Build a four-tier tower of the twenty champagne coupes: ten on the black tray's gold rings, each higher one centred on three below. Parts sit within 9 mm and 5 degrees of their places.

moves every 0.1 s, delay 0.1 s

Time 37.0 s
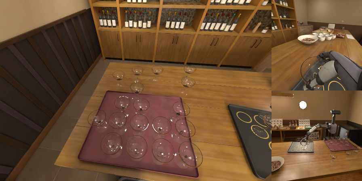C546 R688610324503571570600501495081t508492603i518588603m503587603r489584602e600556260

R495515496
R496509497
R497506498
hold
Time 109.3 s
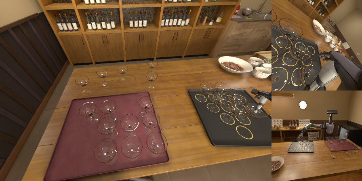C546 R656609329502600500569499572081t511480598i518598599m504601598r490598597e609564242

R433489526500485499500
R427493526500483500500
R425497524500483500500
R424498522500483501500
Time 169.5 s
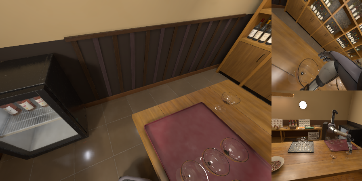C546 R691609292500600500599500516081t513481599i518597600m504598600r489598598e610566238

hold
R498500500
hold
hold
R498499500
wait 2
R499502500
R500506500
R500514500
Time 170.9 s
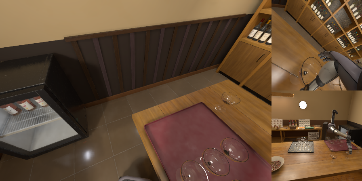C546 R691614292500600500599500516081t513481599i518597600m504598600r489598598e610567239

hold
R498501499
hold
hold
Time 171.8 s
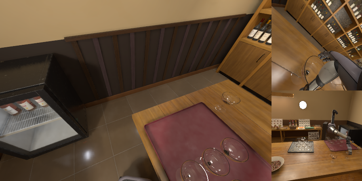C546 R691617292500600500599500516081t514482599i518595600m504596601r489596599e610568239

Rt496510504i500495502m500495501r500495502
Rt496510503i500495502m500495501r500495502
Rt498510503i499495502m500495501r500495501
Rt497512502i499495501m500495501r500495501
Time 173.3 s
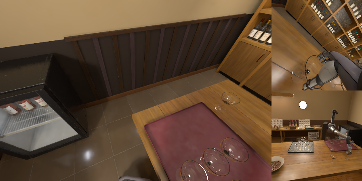C546 R691615292500600500599500516081t509494604i518588603m503589602r488587602e610567239

R481445492
R475441489
R472438487
R469438486
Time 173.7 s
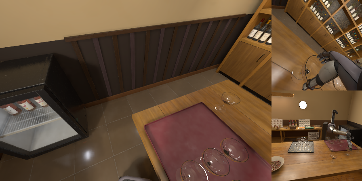C546 R687600291500600500599500516081t509494604i518588603m503589602r488587602e610567233

R467439486
R466442486
R467445486
R470452488
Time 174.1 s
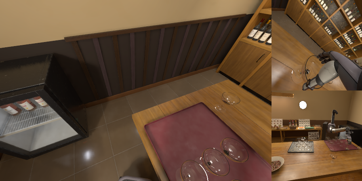C546 R676580286501600501599499516081t509494604i518588603m503589602r488587602e611567227

R475461490
R482473493
hold
hold
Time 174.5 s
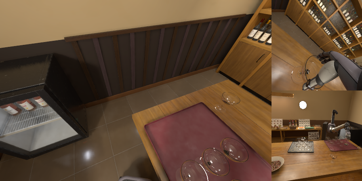C546 R670569283500600501599499516081t509494604i518588603m503589602r488587602e611566226

hold
hold
B500500499
B496497492
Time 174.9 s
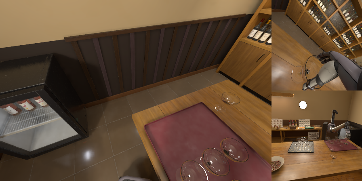C546 R669567283500600500599500516081t509494604i518588603m503589602r488587602e611566226

B490493480
B483488464
B477484450
B471481438
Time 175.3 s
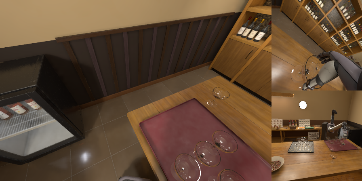C546 R669567282500600500599500516081t509494604i518588603m503589602r488587602e610566228

B466478430
B464477425
B463476423
B464477424
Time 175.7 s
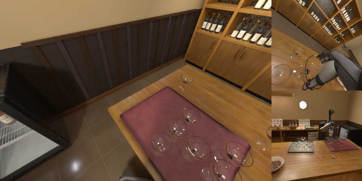C546 R668567283500600500599500516081t509494604i518588603m503589602r488587602e610566226

B467478430
B471481439
B477485450
B483489463
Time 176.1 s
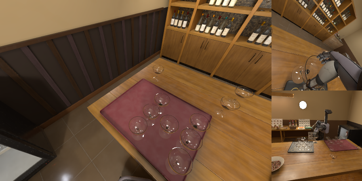C546 R668567283500600500599500516081t509494604i518588603m503589602r488587602e609566230

B490493478
B496496490
B497494488
B494487475
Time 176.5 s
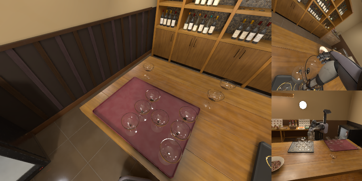C546 R668567283500600500599500516081t509494604i518588603m503589602r488587602e610566227

B490479459
B486472445
B483467434
B481463427
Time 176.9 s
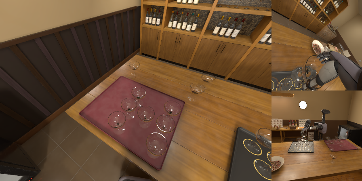C546 R669568282500600500599500516081t509494604i518588603m503589602r488587602e609566229

B480462424
B479462423
B480463426
B482466431
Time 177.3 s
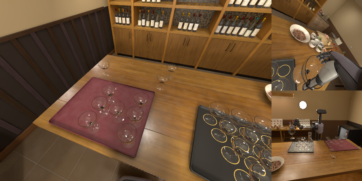C546 R668568282500600500599500516081t509494604i518588603m503589602r488587602e608566230

B484471441
B488477453
B492483467
B496491482
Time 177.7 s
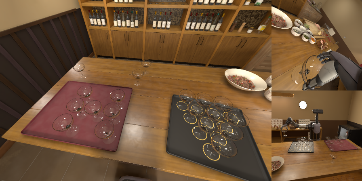C546 R668567283500600501599500516081t509494604i518588603m503589602r488587602e609566229

hold
hold
hold
hold
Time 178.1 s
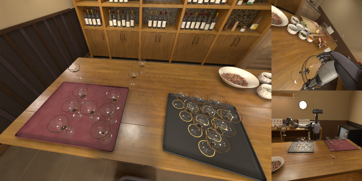C546 R668567283500600500599500516081t509494604i518588603m503589602r488587602e611566226

hold
hold
hold
R498499501
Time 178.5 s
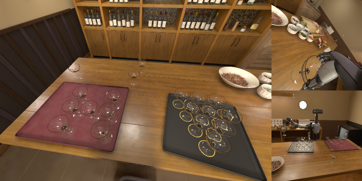C546 R669567283500600500599500516081t509494604i518588603m503589602r488587602e610566226

R497501507500498500500
R496504514500495500500
R492507525500488500500
R490510532500482500500
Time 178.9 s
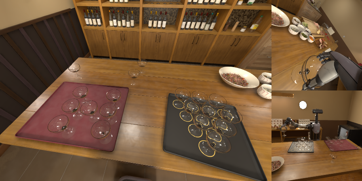C546 R668569286500600500598500520081t509494604i518588603m503589602r488587602e610565227

R487512536500477500500
R486514537500475500500
R485516536500474500500
R485518535501474500500
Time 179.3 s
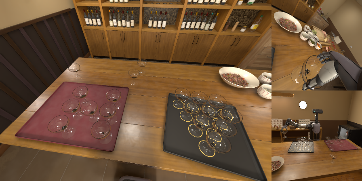C546 R664573297500600500590500545081t509494604i519588603m503589602r488587602e610564229

R484520534501474500500
R483520533501474500500
R482520533500474500500
R480520532500474500500
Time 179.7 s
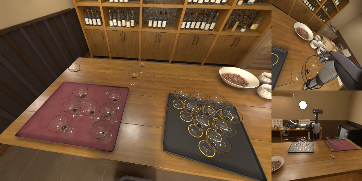C546 R660579307500600500576500565081t509494604i519588603m503589602r488587602e610564230

R479520532500474500500
R479520531501474500500
R478521530501474500500
R478522529501475500500
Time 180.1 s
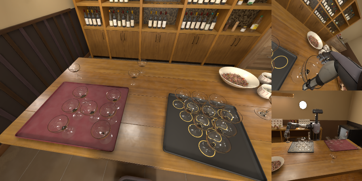C546 R654586317500600500554500584081t509494604i519588603m503589602r488587602e610563233

R477523527500475500500
R476523527500474500500
R476524525500474500500
R477525524501475500500
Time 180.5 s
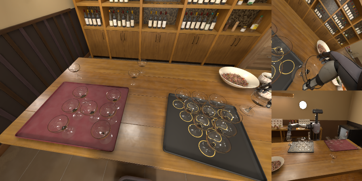C546 R646594327500600499525501597081t509494604i519588603m503589602r488587602e609562239

R479523521501477500500
R481520518501480500500
R486512512
R492506506500493500500
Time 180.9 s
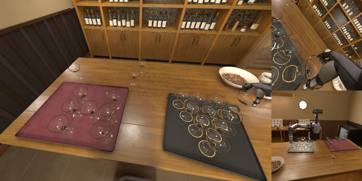C546 R641601333500600500503500600081t509494604i519588603m503589602r488587602e608562244

hold
R498499499
hold
hold
hold
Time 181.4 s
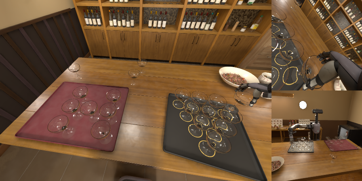C546 R640602334500600500501500600081t509494604i519588603m503589602r488587602e608562245

hold
hold
R499498499
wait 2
R498506498
R497514497500500499500
R496521497e503510494
R495524498e503511495
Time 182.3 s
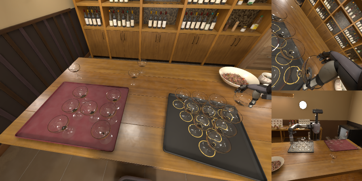C546 R640605333501600500501500600081t509494604i519588603m503589602r488587602e609564243

R494524498
R493523498
R493519498
R495515498
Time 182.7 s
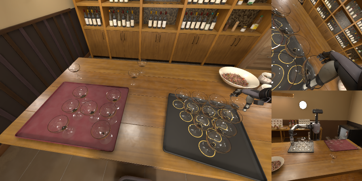C546 R638613333501600500501500600081t509494604i519588603m503589602r488587602e609567242

R496510499
R497506499
hold
hold
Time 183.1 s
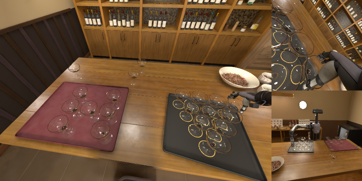C546 R638616332501600500501500600081t509494604i519588603m503589602r488587602e609567241

hold
Rt499509502i499497501m500496501r501497501
R499499500t500503500i500499500m500499500r500499500
R499498500t500499500i500501500m500501500r500501500
R499498501t500498500i500502500m500502499r500502500
R499496502t500497500i500504500m500504498r500504500
R499495502t500497499i500504500m500505497r500504499
R499492501t501488494i500510494m500512493r501509495
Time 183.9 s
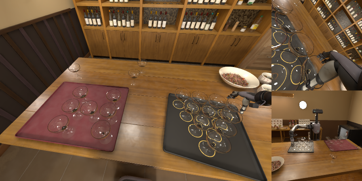C546 R638616333501600500501500600081t510490603i519591603m503591601r488590602e609567242

R499488500t502489494i499506496m500510495
R499481500t502493496i499504497m500506498
R499476499t501499499i499503498m500500502
R499474500t501501501m500497504
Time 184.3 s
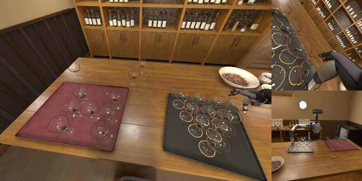C546 R638613333501600500501500600081t511480598i518597601m503602596r489598598e609566242

R498477499500500501500t502501501i500503498m500496504
R498484500t500501500
Rt500501500
R499496500
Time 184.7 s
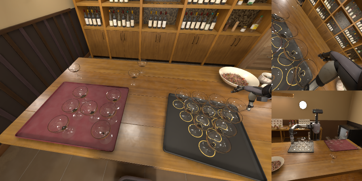C546 R638605333500600500501500600081t513482599i517596601m503598600r489599597e609564242

hold
hold
hold
B500500503
B502501510
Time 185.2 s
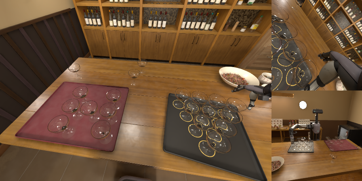C546 R638605333500600500501500600081t512482599i517596601m503598601r489598597e609564243

B504502522
B505503535
B507503546
B509504556
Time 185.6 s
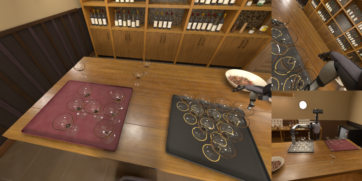C546 R638605333500600500501500600081t512482599i517596601m503598601r489598597e609564243

B510505565
B510506572
B511506578
B512506581
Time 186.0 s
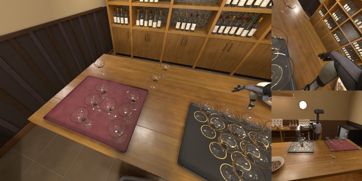C546 R637605333500600500501500600081t512482599i517596601m503598601r489598597e609564242

B513506583
B513507583
B512507581
B511506577
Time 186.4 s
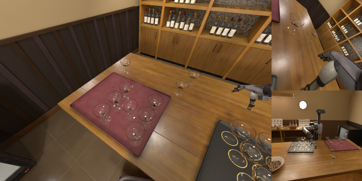C546 R637605333500600500501500600081t512482599i517596601m503598601r489599597e609564242

R498498498 B510505571
B510505563
B508504554
B507503543
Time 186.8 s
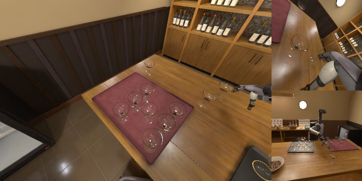C546 R638605333500600500501500600081t512482599i517596601m503598601r489599597e608564245

B505502532
B503502520
hold
hold
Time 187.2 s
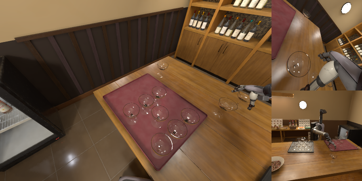C546 R638605333500600500501500600081t512482599i517596601m503598601r489599597e609564242

hold
hold
hold
hold
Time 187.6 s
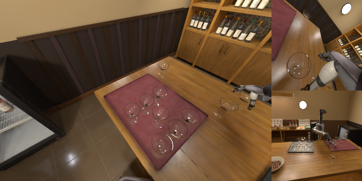C546 R638605333500600500501500600081t512482599i517596601m503598601r489599597e609564242

hold
R500499500
R504498502500503501500
R509497505500506503500
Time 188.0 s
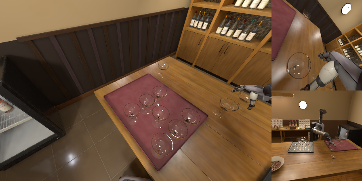C546 R638605333500600500501500600081t512482599i517596601m503598601r489599597e609564242

R513495507500512506500
R515495508501517509500
R515495508502521510500
R516495507503523511500
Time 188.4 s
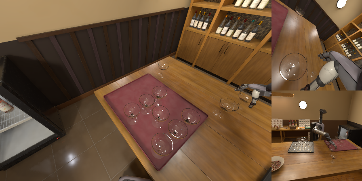C546 R642604336492600501517500599081t512482599i517596601m503598601r489599597e607563247

R516495507503524511500
R516496507504524511500
R515496507505524510500
R515497507505524510500
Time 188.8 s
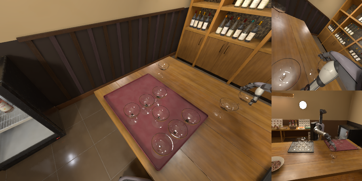C546 R647603338481598509541500591081t512482599i517596601m503598601r489599597e606563251

R515497506506524509500
R515498506507524509500
R515499506507524509500
R515499506508524509500
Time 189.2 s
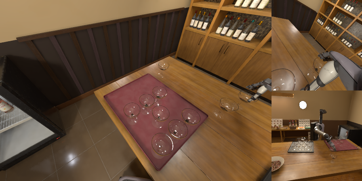C546 R652602341474594521564500577081t512482599i517596601m503598601r489599597e606563252

R515500507508524508500
R515501507509524507500
R514502506510524506500
R513503506510524506500
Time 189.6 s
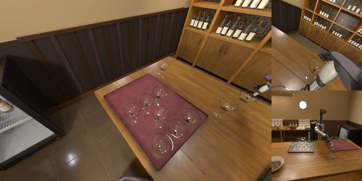C546 R657602343473590534579500561081t512482599i517596601m503598601r489599597e605563253

R513503506511524506500
R513504506511524505500e500503499
R513504506511523504500
R513504505511524503500
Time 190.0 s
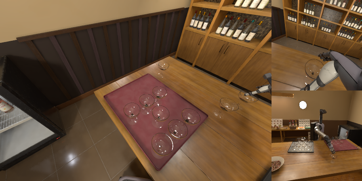C546 R661604346479584550592500538081t512482599i517596601m503598601r489599597e605563253

R512504506512524503500
R511504506512524502500
R511504506512522502500
R509504506510520501500
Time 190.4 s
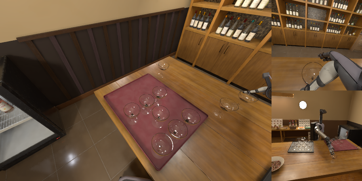C546 R666605348492576564599500513081t512482599i517596601m503598601r489599597e605562254

R507502504507514500500
R503501502504509500500
hold
hold
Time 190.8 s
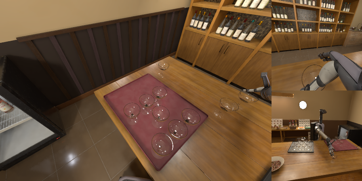C546 R669606350501571570600500498081t512482599i517596601m503598601r489599597e603561258

hold
hold
R499503500
R499509500
R499519499
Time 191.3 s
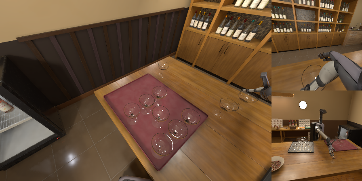C546 R669607350502571570600500497081t512482599i517596601m503598601r489599597e603561258

R499527499
R499528499
R499524499
hold
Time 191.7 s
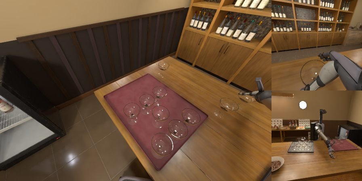C546 R669616350502571570600500498081t512482599i517596601m503598601r489599597e602565260

R498506499
R498501499
hold
hold
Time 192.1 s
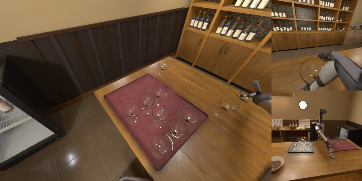C546 R669617350502571570600500497081t512482599i517596601m503598601r489599597e602566261

hold
Rt502501501i501496502m500495501r500495502
Rt502507503i501495502r499495502
Rt502505503m500495501r499495502
Rt498506503i500496502m500495501r499495502
Rt496510503i500495502m500495501r500495502
